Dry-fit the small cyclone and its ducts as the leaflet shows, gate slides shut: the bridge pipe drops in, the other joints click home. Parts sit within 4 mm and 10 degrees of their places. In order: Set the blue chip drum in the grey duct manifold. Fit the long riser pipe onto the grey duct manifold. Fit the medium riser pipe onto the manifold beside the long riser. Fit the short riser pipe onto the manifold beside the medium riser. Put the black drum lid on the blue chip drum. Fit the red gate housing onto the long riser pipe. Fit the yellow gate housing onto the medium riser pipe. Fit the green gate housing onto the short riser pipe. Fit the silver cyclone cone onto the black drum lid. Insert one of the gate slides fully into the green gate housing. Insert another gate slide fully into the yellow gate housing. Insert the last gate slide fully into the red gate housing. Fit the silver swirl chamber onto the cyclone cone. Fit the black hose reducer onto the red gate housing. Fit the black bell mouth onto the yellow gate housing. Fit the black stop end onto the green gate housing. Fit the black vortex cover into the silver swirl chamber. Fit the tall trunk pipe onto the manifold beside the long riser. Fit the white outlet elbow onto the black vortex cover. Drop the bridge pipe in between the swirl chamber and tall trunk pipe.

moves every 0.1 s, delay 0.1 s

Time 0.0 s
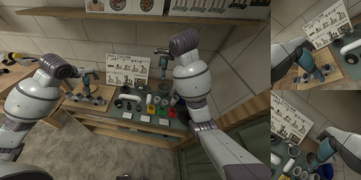C549 R544592372500600501511499599119t521486652i530630654m506630655e589624287 L428610357501600501489501401119t521514652i530370654m506370654e360615257

hold
B500501500
B500503500
B500507499
B500511499
B500514498
B500517498
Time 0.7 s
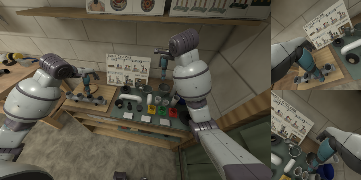C549 R544592372500600501511499599119t521486652i530630654m506630655e589624287 L428609357500600501489501401119t521514652i530370654m506370654e359615257

B500521498
B500524498
B500527497
B500529496
B501531496
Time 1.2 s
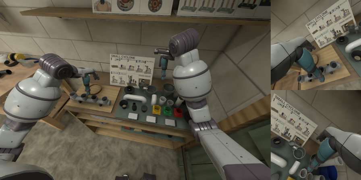C549 R544592372500600501511499599119t521486652i530630654m506630655e589624287 L428609357500600501489501401119t521514652i530370654m506370654e359615257

B501534497
B500536497
B500537496
B500538495
B500540495
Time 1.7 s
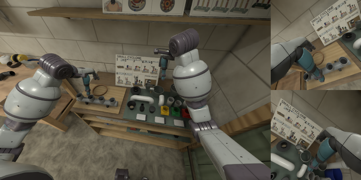C549 R544592372500600500511500599119t521486652i530630654m506630655e589624287 L428610357501600501489501401119t521514652i530370654m506370654e360615257

B500540496
B501541496
B501541496
B500541495
B500539496
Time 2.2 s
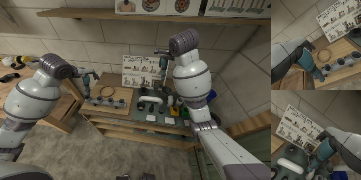C549 R544592372500600501511499599119t521486652i530630654m506630655e589624287 L428609357501600501489501401119t521514652i530370654m506370654e360615257

B500539496
B500538496
B500536496
B501534496
B501532496
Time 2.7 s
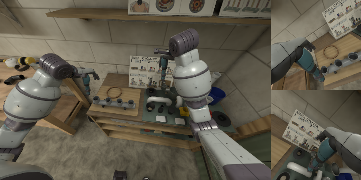C549 R544592372500600501511499599119t521486652i530630654m506630655e590624287 L428610357501600501489501401119t521514652i530370654m506370654e360615257

B500530496
B500528497
B500525498
B500522498
B500519498
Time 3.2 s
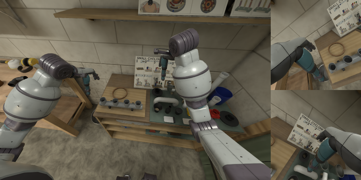C549 R544592372500600501511499599119t521486652i530630654m506630655e590624287 L428610357501600501489501401119t521514652i530370654m506370654e360615257

B500515498
B500512499
B500508499
B500505499
hold
